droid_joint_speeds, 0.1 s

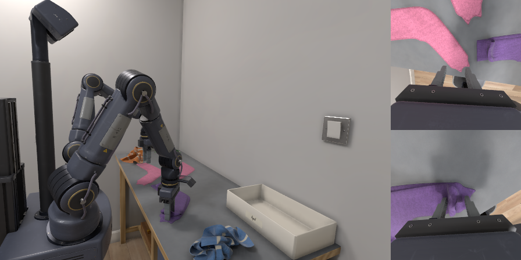R joints -20 32 -9 120 -24 33 72, 385 -127 775, 2 4 -100, -62 -79 -5, 42. L joints 0 12 -4 110 -23 58 13, 394 279 882, 0 0 -100, 9 -100 0, 46. Torso joints 410. Base. Camera 95 -906 1231, 44 89 -14, 90 -44 4

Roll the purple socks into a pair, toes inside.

[-0.07, 0.05, 0.00, -0.07, 0.00, 0.04, 0.06, 0.64, 0.00, 0.00, 0.00, 0.00, 0.00, 0.00, 0.00, 0.58, 0.000, 0.000, 0.000, 0.00]
